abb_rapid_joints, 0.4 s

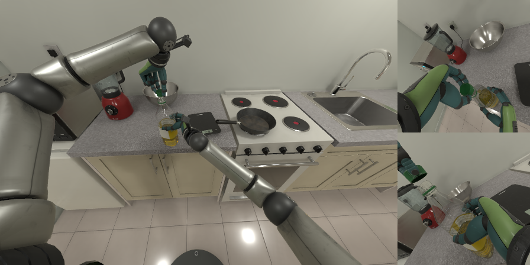R joints 49 -3 -62 79 3 -30 113, 592 278 142, 11 95 -28, 99 -8 10, 66, tips 14 4 125, 21 85 126, 4 84 125, -13 82 121, -27 83 109. L joints 105 42 -84 91 64 -115 97, 592 289 301, 0 -1 -100, -51 -86 1, 29, tips 15 -23 124, 24 -66 126, 6 -66 125, -10 -43 56, -22 -42 51. Camera 131 19 547, 71 17 -68, 23 -97 0
T_ROB_R: MoveAbsJ [48.6,-2.9,-62.2,78.7,3.1,-29.8,113.4], vmax, fine, tool0;
T_ROB_R: g_MoveTo 66.2;
T_ROB_R: Set_thumb [14.4,3.5,124.9];
T_ROB_R: Set_index [21.0,85.3,125.5];
T_ROB_R: Set_middle [4.0,84.1,125.4];
T_ROB_R: Set_ring [-12.8,81.5,121.2];
T_ROB_R: Set_little [-27.3,83.4,109.2];
T_ROB_L: MoveAbsJ [105.1,42.0,-84.0,91.3,64.1,-114.6,97.3], vmax, fine, tool0;
T_ROB_L: g_MoveTo 28.5;
T_ROB_L: Set_thumb [14.7,-22.7,124.5];
T_ROB_L: Set_index [24.1,-66.4,125.7];
T_ROB_L: Set_middle [6.0,-66.1,124.8];
T_ROB_L: Set_ring [-10.1,-42.7,55.9];
T_ROB_L: Set_little [-21.8,-41.6,51.2];

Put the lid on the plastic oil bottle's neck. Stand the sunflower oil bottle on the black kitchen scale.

T_ROB_R: MoveAbsJ [48.6,-2.9,-62.2,78.8,3.1,-29.8,113.4], vmax, fine, tool0;
T_ROB_R: g_MoveTo 51.5;
T_ROB_R: Set_thumb [16.7,21.7,124.8];
T_ROB_R: Set_index [21.1,74.6,125.1];
T_ROB_R: Set_middle [4.1,80.2,124.9];
T_ROB_R: Set_ring [-12.6,78.9,121.3];
T_ROB_R: Set_little [-27.3,83.1,109.2];
T_ROB_L: MoveAbsJ [106.1,41.8,-85.4,91.2,65.3,-114.3,98.3], vmax, fine, tool0;
T_ROB_L: g_MoveTo 13.7;
T_ROB_L: Set_thumb [16.7,-37.7,121.0];
T_ROB_L: Set_index [22.6,-57.1,122.7];
T_ROB_L: Set_middle [6.0,-59.6,122.8];
T_ROB_L: Set_ring [-10.1,-42.4,56.0];
T_ROB_L: Set_little [-21.3,-41.4,51.4];
